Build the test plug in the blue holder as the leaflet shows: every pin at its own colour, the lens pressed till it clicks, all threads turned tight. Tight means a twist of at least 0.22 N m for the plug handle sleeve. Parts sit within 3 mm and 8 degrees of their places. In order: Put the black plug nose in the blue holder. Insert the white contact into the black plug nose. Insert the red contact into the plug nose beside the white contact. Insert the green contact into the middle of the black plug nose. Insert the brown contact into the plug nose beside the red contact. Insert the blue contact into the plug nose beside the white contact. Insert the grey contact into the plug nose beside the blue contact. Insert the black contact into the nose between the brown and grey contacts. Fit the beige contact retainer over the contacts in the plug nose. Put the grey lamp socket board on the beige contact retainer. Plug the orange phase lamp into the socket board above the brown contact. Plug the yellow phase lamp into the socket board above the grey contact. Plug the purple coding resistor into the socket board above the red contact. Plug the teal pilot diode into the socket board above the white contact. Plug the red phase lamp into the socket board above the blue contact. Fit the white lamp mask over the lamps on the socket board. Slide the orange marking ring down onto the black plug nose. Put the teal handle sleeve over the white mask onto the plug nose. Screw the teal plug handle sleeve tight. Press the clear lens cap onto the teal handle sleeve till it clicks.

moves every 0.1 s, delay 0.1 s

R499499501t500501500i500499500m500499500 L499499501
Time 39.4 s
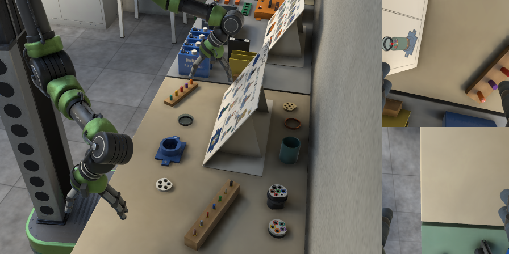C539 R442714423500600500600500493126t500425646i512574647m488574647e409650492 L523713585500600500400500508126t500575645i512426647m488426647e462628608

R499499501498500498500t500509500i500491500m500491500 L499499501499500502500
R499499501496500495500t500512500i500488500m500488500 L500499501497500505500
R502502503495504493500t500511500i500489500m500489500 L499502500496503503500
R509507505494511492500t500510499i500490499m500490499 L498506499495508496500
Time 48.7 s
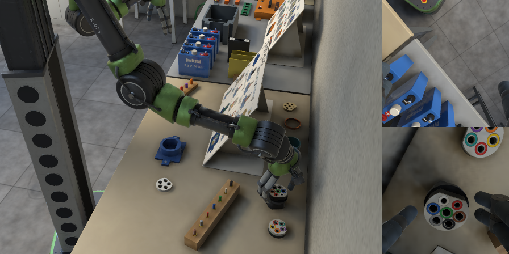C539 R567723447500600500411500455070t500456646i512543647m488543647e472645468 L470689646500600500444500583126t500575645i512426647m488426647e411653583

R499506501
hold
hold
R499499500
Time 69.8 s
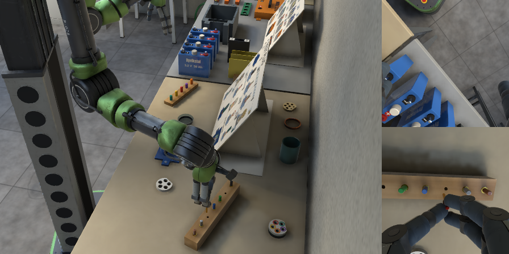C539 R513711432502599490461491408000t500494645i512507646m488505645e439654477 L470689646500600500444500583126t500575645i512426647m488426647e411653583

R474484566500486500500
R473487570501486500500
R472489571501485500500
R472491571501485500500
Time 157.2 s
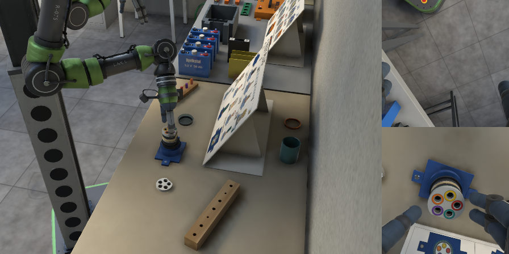C539 R487708504501600501482499598057t500462645i512537647m488537647e405647485 L441689668500600500428500569126t500575645i512426647m488426647e397653594

R505496527499492501500t500512501i500488500m500488500
R509495546499486501500t500512500i500488500m500488500
R512495560499481502500t500513500i500488500m500487500
R514498570500479502500t500506500i500495500m500495500
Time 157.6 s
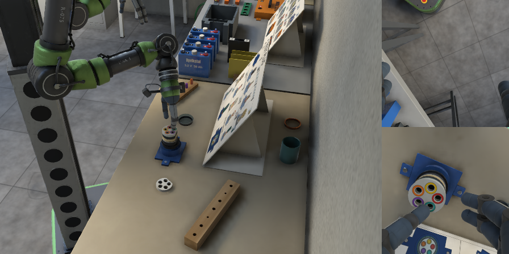C539 R489707513500600499472500596035t500474646i512526647m488526647e410648483 L441689668500600500428500569126t500575645i512426647m488426647e397653594

R514502575500477503500t500505499i500497499m500496499
R513506577500477503500t500504500i500497500m500496500
R513508577501477503500t500504500i500495500m500495500
R513509576501477503500
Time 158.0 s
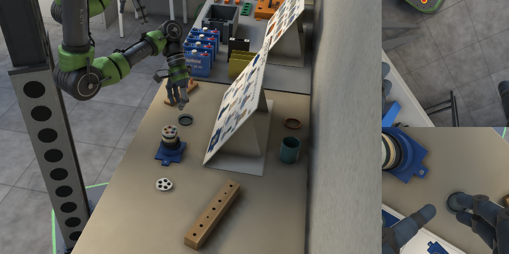C539 R494708537497600498449500586022t500481645i512521646m488519647e427653488 L441689668500600500428500569126t500575645i512426647m488426647e397653594

R513510576502476503500i500499500m500498500
R513511575502476503500t500505498i500497499m500496499
R513512575502477503500t500501500i500498500m500499500
R513512575502477503500
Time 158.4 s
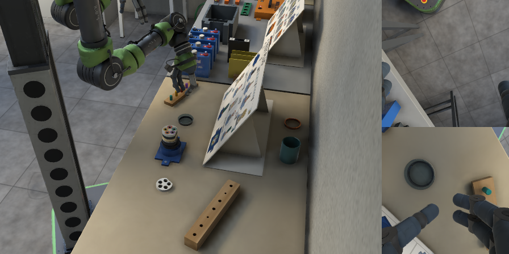C539 R498712562494600498428497569014t500485645i512517646m488515647e440655502 L441689668500600500428500569126t500575645i512426647m488426647e397653594

R513512575502477503500t500498501m500501500
R513512574502477503500
R513511572502478503500
R511510562502481503500
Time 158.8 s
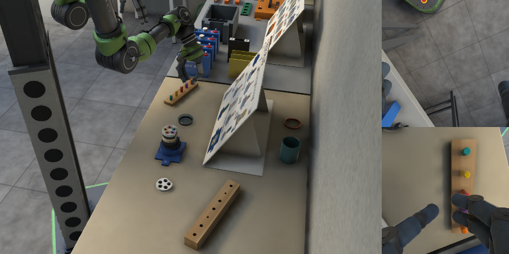C539 R503716586491600497413493549015t500483646i512516647m488516647e449652519 L441689668500600500428500569126t500575645i512426647m488426647e397653594

R508507548502485502500
R505504529502490501500
R502501514
R500500504
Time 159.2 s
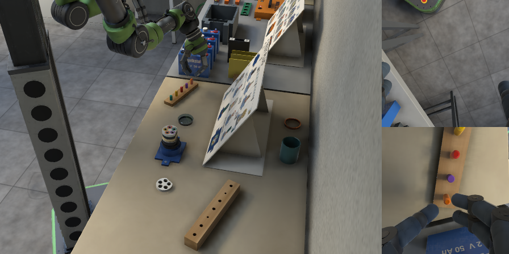C539 R506719602489599497406491534015t500483646i512516647m488516647e456647533 L441689668500600500428500569126t500575645i512426647m488426647e397653594

hold
hold
hold
R499503500
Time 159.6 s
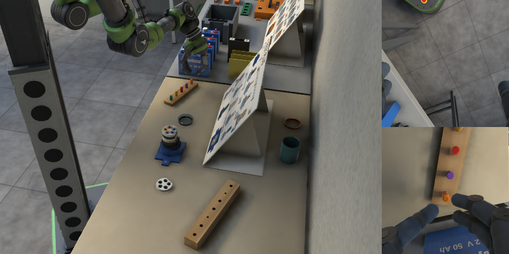C539 R506719602489599497406490533015t500483646i512516647m488516647e456647534 L441689668500600500428500569126t500575645i512426647m488426647e397653594

R498507501
R498510501
R498512501
R498516500
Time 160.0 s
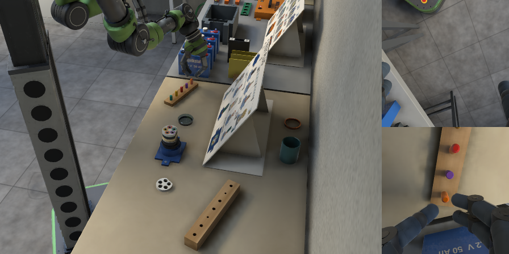C539 R505721603489599497406490533015t500483646i512516647m488516647e456647535 L441689668500600500428500569126t500575645i512426647m488426647e397653594

R499518499
R499514499
hold
hold
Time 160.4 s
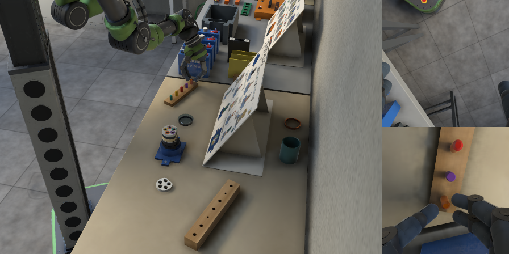C539 R505726603489599497406490533015t500483646i512516647m488516647e457646536 L441689668500600500428500569126t500575645i512426647m488426647e397653594

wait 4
R500499498
hold
hold
hold
Rt500505500i500496500m500496500
Ri500495500m500495500
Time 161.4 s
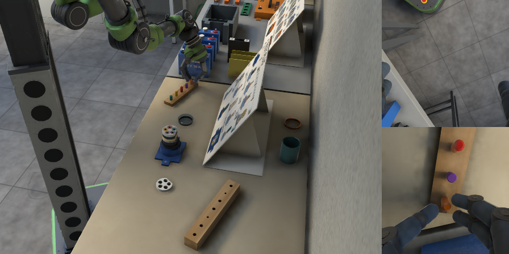C539 R505727603489599497406490533015t500483646i512516647m488516647e457646536 L441689668500600500428500569126t500575645i512426647m488426647e397653594

Rt500505500i500495500
Rt500506500i500495500m500495500
Rt500505500i500495500m500495500
Rt500500499i500500499m500495500
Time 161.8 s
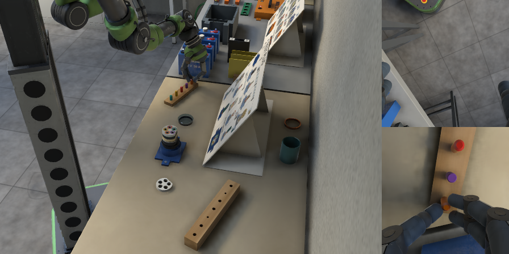C539 R505727603489599497406490533004t500489646i512511647m488510647e457646536 L441689668500600500428500569126t500575645i512426647m488426647e397653594

Rt500499499i500500499m500495500
Rt500505498i500495498m500499499
Rt500509497i500493498m500498498
Rt500509497i500493498m500498498
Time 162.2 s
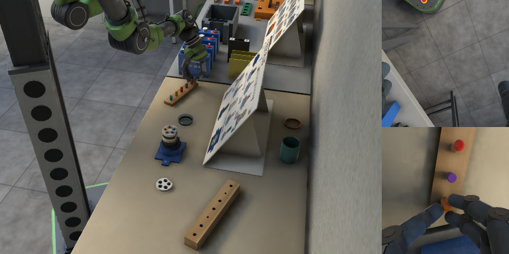C539 R505727603489599497406490533002t500490645i512511647m488506646e457646536 L441689668500600500428500569126t500575645i512426647m488426647e397653594

R499498499i500492498
R499489498t500506498i500491497
R498480495t500505498
R496472481500501500500t500504499
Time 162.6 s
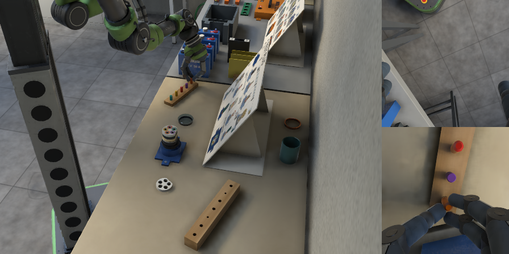C539 R505725603489599497406490533000t500492645i512512648m488504645e457646536 L441689668500600500428500569126t500575645i512426647m488426647e397653594

R493470464t500502500i500493498m500502501
R490471446500502500500
R487473434t500504499
R486476427500502500500t500505498i500493497m500500499
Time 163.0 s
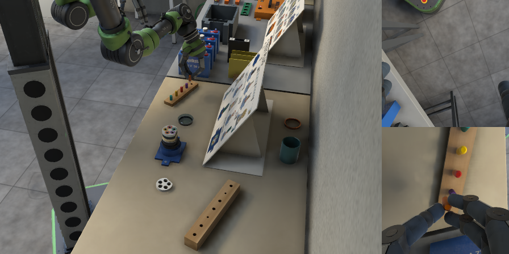C539 R503716592489599498407491534001t500491646i512511648m488505645e452650526 L441689668500600500428500569126t500575645i512426647m488426647e397653594

R485478424t500506497m500499499
R485480423500502501500t500506497i500492496
R485481423t500506497m500499500
R485482423499502500500i500491497
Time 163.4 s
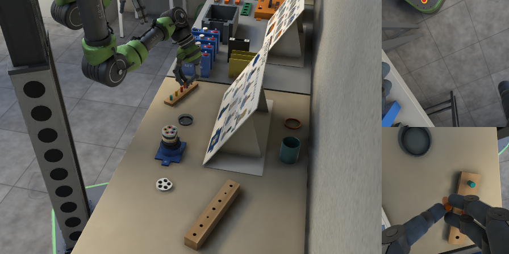C539 R499709568489599499407490536000t500492645i512512647m488505645e442654506 L441689668500600500428500569126t500575645i512426647m488426647e397653594

R484482423499502500500
R484483423499502500500
R484483424
R484484424499502500500
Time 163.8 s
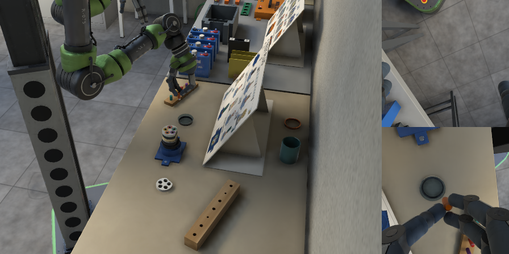C539 R494703543488599499408490538000t500492645i512512648m488504645e428653489 L441689668500600500428500569126t500575645i512426647m488426647e397653594

R484485424
R485487424500502500500
R485488427500502499500
R487491437499502499500
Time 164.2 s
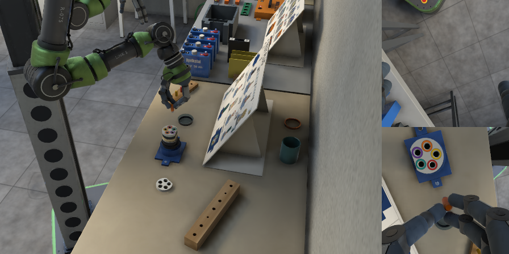C539 R489699518488599499409489540000t500492645i512512648m488504645e409648481 L441689668500600500428500569126t500575645i512426647m488426647e397653594

R489493451
R493496469
Rt500503499m500501500
Rt500502500i500493497m500502501
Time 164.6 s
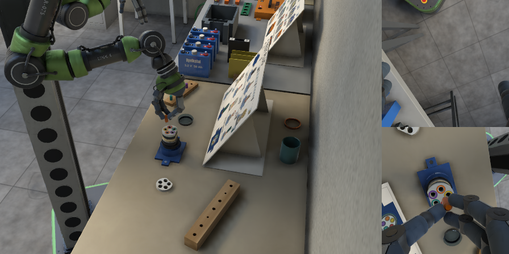C539 R486697503489599499409490541000t500492645i512512648m488504645e394642488 L441689668500600500428500569126t500575645i512426647m488426647e397653594

hold
hold
hold
hold
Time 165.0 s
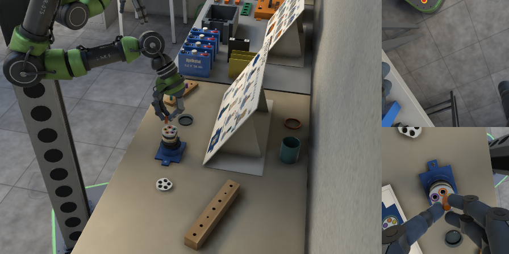C539 R486697502489599498409490541001t500490646i512511647m488506646e393642489 L441689668500600500428500569126t500575645i512426647m488426647e397653594

hold
hold
R500500500
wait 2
R500506500500500497500
R499511500500500494500
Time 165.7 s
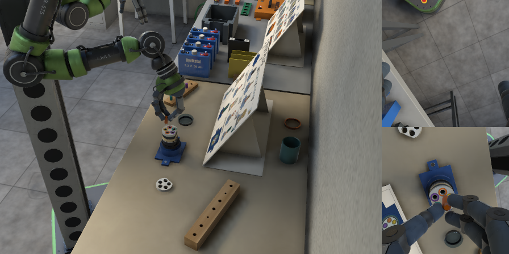C539 R486697502489599498409491541001t500490646i512511647m488506646e393642489 L441689668500600500428500569126t500575645i512426647m488426647e397653594

R499517500500500493500
R499518500
R499518500500500497500
R500516500
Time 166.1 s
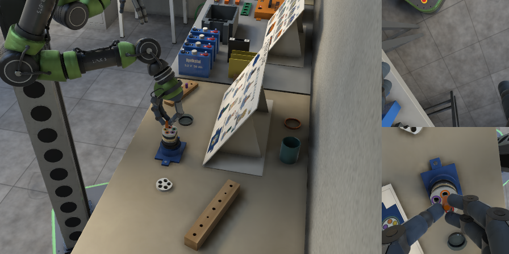C539 R486702502495600498409496541001t500490646i512511647m488506646e390640487 L441689668500600500428500569126t500575645i512426647m488426647e397653594

R500513500
R500510500
R500507500
hold
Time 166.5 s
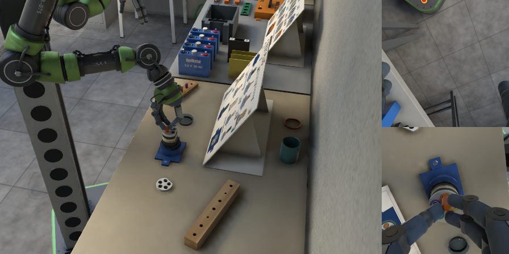C539 R486706502496600498409497541001t500490646i512511647m488506646e390640486 L441689668500600500428500569126t500575645i512426647m488426647e397653594

hold
hold
Ri500496499
Rt500501500i500499500
